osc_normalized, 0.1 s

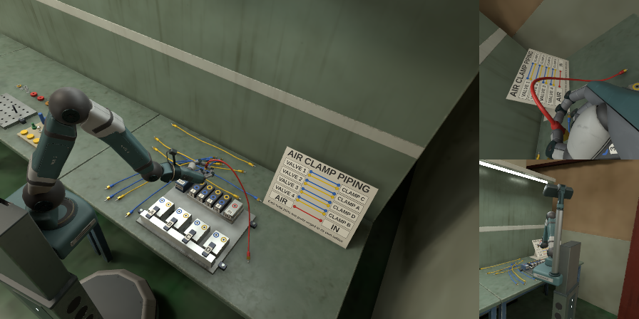R 482 -363 283, 97 -12 -19, -19 -90 -39, 1, tips 16 34 106, 23 55 108, 7 45 62. Base. Camera -281 -746 1156, 68 23 -70, 39 -91 9

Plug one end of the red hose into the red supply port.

[0.055, 0.126, -0.050, -0.077, 0.013, 0.072, 1.00, 0.009, 0.008, -0.001, 0.007, -0.007, -0.006, 0.000, 0.000, 0.000, 0.000, 0.000, 0.000]
